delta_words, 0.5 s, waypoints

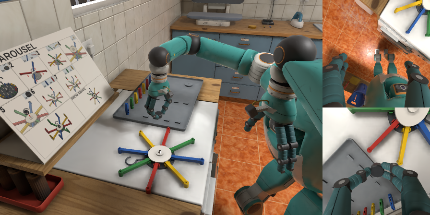R -11 504 754, -1 100 1, -81 0 -58, 22, tips 0 -19 145, 12 19 146, -12 20 146. L 260 383 427, 0 100 0, -26 0 96, 126, tips 0 75 145, 12 -74 147, -12 -74 147. Base. Camera 589, 0 54 84, 100 1 0

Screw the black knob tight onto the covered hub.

R right 0 close 16t500513495i500489496m500488496 L right 0 tipaway 0 B504499607
